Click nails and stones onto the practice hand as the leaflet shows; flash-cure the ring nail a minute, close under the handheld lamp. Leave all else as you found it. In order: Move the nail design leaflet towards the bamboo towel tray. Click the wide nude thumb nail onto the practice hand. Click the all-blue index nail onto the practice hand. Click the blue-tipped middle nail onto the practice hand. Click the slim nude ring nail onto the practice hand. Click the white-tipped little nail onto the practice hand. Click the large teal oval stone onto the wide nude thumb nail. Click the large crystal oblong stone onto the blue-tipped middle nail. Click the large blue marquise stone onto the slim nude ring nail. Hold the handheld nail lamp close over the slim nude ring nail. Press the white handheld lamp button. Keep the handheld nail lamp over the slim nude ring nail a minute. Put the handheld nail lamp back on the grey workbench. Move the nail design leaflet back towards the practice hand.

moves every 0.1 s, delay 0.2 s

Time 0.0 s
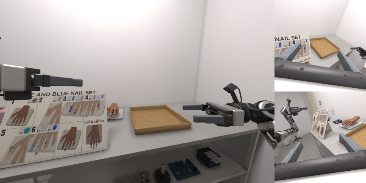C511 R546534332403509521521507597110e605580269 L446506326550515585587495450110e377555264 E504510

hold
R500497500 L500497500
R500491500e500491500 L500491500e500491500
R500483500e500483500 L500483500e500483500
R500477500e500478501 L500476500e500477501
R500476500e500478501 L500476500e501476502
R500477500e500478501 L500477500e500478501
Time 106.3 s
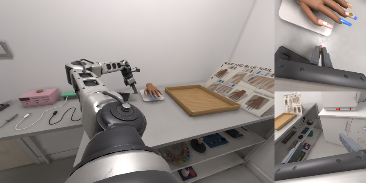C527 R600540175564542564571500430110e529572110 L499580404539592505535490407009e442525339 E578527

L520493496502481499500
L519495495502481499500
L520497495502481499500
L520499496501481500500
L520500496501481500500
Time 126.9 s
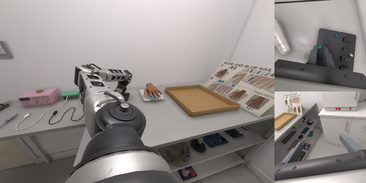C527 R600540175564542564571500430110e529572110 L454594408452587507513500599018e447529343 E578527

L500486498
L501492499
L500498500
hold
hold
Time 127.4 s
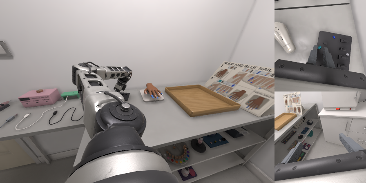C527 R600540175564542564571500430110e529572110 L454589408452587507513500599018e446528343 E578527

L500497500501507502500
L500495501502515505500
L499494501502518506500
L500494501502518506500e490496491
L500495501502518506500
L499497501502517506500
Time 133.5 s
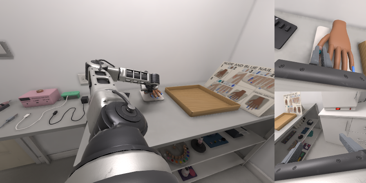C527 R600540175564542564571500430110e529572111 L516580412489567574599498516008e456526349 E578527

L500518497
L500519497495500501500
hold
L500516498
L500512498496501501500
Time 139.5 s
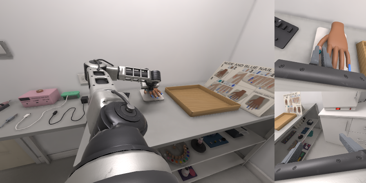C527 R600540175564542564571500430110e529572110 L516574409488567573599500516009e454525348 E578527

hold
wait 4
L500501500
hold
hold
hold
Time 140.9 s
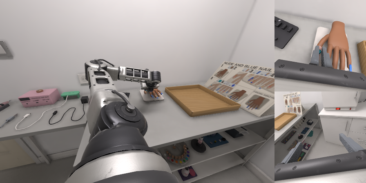C527 R600540175564542564571500430110e529572110 L516578411487567573599501517009e456526349 E578527

L500505500499500500500
hold
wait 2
L500501500500500499500
L500501500500500499510
L500500500500500500506
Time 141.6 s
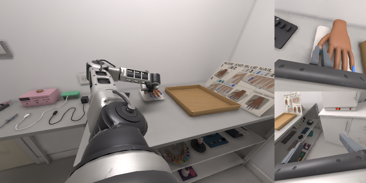C527 R600540175564542564571500430110e529572110 L516580412487567573599501517009e456526349 E578527

hold
hold
hold
L500497500
L500494500500500500486
hold
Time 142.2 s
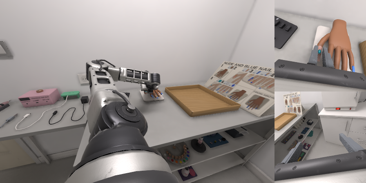C527 R600540175564542564571500430110e529572110 L516579412488567573599500517015e456526349 E578527

hold
hold
L500501500
L500503500
L500506500
L501508499499500500500
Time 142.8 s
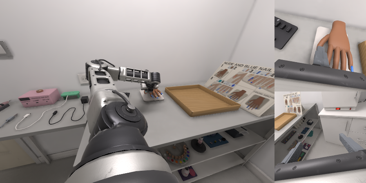C527 R600540175564542564571500430110e529572110 L516578412488567573599500517000e456526349 E578527

L500511499497500500500
L500514499
L500517498496500500500
L500520498495501501500
L500521498
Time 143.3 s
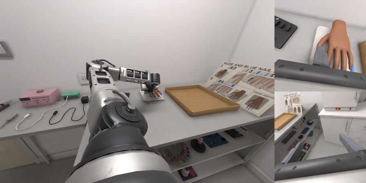C527 R600540175564542564571500430110e529572111 L516579412488567573599499517000e456526350 E578527

hold
L500521498495500501500
hold
hold
L500515498495501501500e501504501
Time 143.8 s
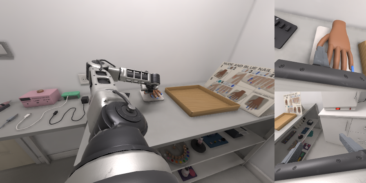C527 R600540175564542565571500430110e529572111 L516579412488566574599499517000e457526350 E578527

L500509499496501501500e499504500
L500503500498500501500
L500498500499500500515
L500497500500500500500
hold
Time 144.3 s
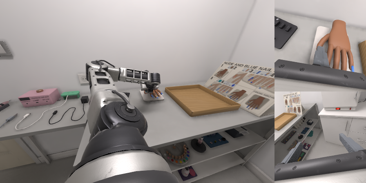C527 R600539175564542564571500430110e529571110 L516578411488567573599500516013e456526349 E578527

hold
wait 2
L499503500
L499505500
hold
hold
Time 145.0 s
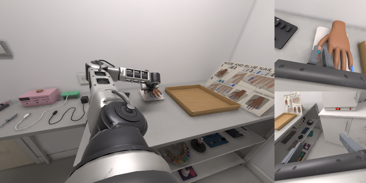C527 R600540175564542564571500430110e529571110 L516579412488567573599500516015e456526349 E578527

hold
L500501500500500500497
hold
L500500500500500500497
hold
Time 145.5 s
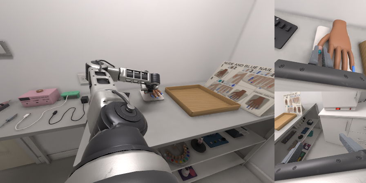C527 R600540175564542564571500430110e529571110 L516579412488567574599500516012e456526349 E578527

L500500500500500500497
hold
hold
hold
L500499500
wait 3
L500500500500500500507
hold
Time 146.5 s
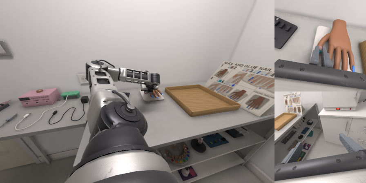C527 R600540175564542564571500430110e529571110 L516579411488567573599500516009e456526349 E578527

L500500499
L500495498
L497489498
L483487505497502499500
L468489514493504499500
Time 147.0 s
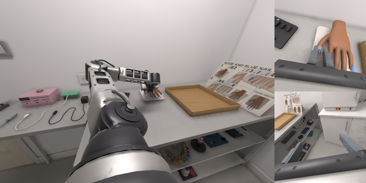C527 R600540175564542564571500430110e529571110 L515577411488567573599500516016e455526348 E578527

L459495519491505499500
L458502519491505499500e478496483
L458508519492505500500e482500486
L459512519492505500500
L459513519492504500500
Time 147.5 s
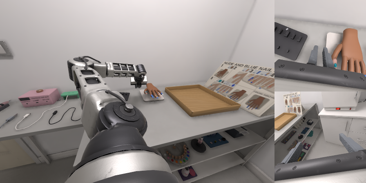C527 R600540175564542564571500430110e529571110 L495576420495577563600500508016e443522340 E578527

L459512518492504500500
L459512518492505500500
L459513519492505500500e500513503
L460513519492505500500e504516507
L461513517492505500500e508516510
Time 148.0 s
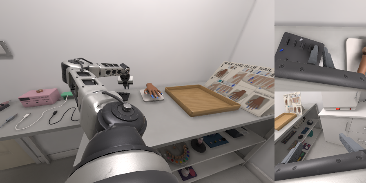C527 R600540175564542564571500430110e529572110 L472583430500586551600500499016e441526338 E578527

L468516514493504500500
L477518510495504501500
L488512506497502501500
hold
hold
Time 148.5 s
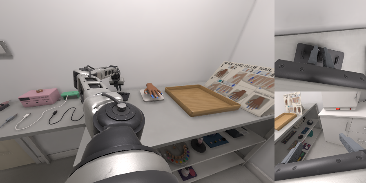C527 R600540175564542564571500430110e529571110 L458591437504591541600500492016e446533343 E578527

hold
L500506500
L500511500
L501511501
L500508500
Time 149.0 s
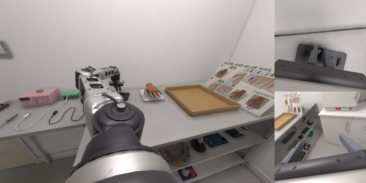C527 R600540175564542564571500430110e529571110 L458593437503591541600500493016e446534344 E578527

L500505499
hold
hold
L500500500500500500497
hold
L500500500500500501497
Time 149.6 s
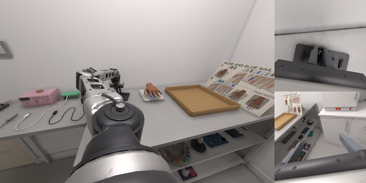C527 R600540175564542564571500430110e529571110 L458596437503591541600500493016e446534344 E578527

hold
L500500501500500500497
hold
L500500500500500500497
hold
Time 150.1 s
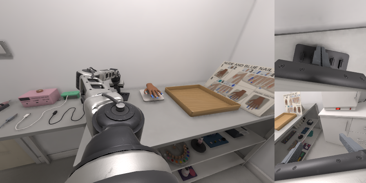C527 R600540175564542564571500430110e529571110 L458596437503591541600500493002e447534344 E578527

L500500500
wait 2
L500497500500500500520
L500493500
L499491499
L498490499
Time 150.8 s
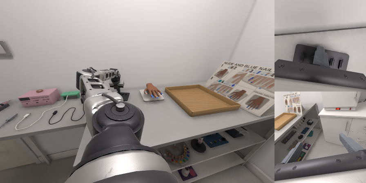C527 R600540175564542564571500430110e529571110 L458595437503591541600500493013e447534344 E578527

L499493499
hold
hold
hold
L506501502500500499500
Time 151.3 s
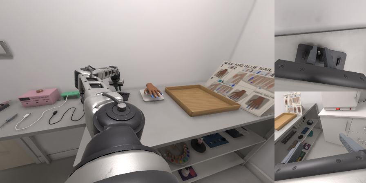C527 R600540175564542564571500430110e529571110 L457591437503591541600501493020e446532343 E578527

L512502503
L511505503
L505507501
L501508500
L500508500
L500505500
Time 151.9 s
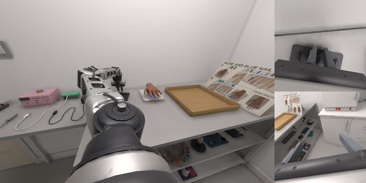C527 R600540175564542564571500430110e529571110 L461594438503591541600500493020e448533345 E578527

hold
hold
L500500500
L500500499
L500500496
L500499492
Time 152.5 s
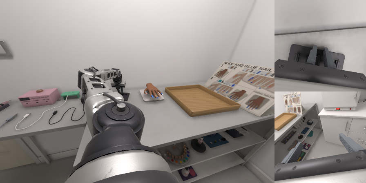C527 R600540175564542564571500430110e529571110 L461596437503591541600500493020e448534345 E578527

L499500489e488498490
L499500487e487497489
L499501486e488496490
L499501486e489497491
L499501487
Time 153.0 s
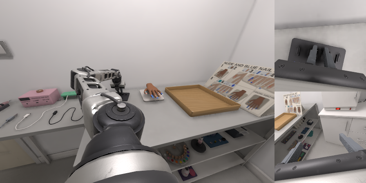C527 R600540175564542564571500430110e529572110 L461595432503591541600500493020e442532340 E578527

L499500487
L499500486
L499499487
L499495493504500500500
L498491498509500500500
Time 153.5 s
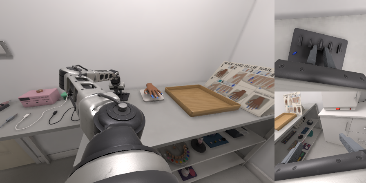C527 R600540175564542564571500430110e529572110 L460595424503591541600500493020e437529335 E578527

L495491498512500499500
L493493496512500499500
L491495494513500499500
L492495494512500499500e485502479
L496497496507500499500e491503487
